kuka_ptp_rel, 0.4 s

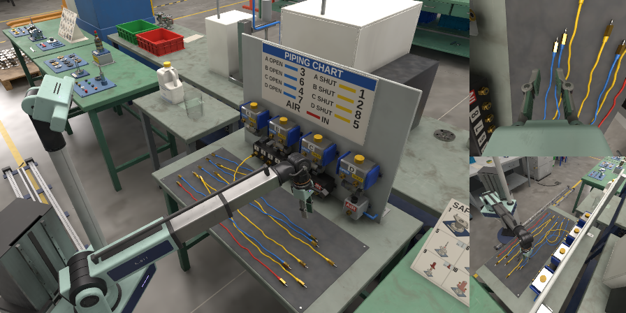R joints -43 102 181 185 -13 -95 63, 695 529 110, 24 -9 -97, -38 -92 -1, 28. Torso joints 519. Base. Camera 750 -449 1125, -27 75 -61, 95 31 -4

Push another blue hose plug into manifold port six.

PTP_REL {A1 1.34, A2 -2.47, A3 0.6, A4 0.5, A5 -0.71, A6 1.33, A7 4.36}
